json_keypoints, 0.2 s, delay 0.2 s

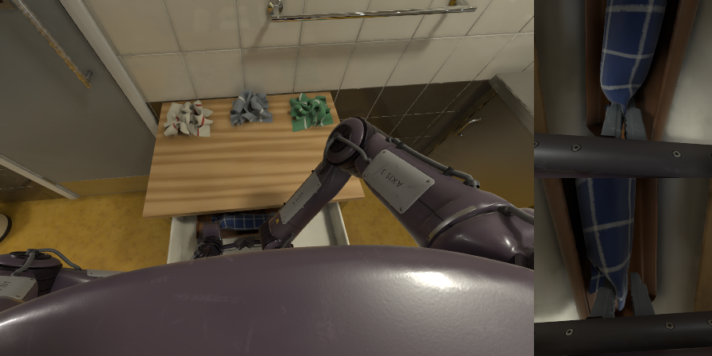R 360 -56 27, 71 0 -70, 70 0 71, 17. L 358 142 24, 71 0 -71, -71 0 -71, 3. Base. Camera 118 -6 787, 47 -5 -88, -11 -99 0
{"right": {"points": [274.3, -55.8, 111.0, 347.0, -56.1, 13.7, 372.9, -56.3, 40.1]}, "left": {"points": [273.2, 142.0, 109.5, 349.6, 141.5, 16.2, 366.2, 141.5, 32.7]}, "base": [0.0, 0.0, 0.000]}

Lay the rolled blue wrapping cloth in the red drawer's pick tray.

{"right": {"points": [273.1, -55.9, 108.9, 344.8, -56.3, 10.8, 371.5, -56.5, 37.6]}, "left": {"points": [273.0, 142.0, 108.9, 344.4, 141.5, 10.5, 371.6, 141.6, 37.8]}}
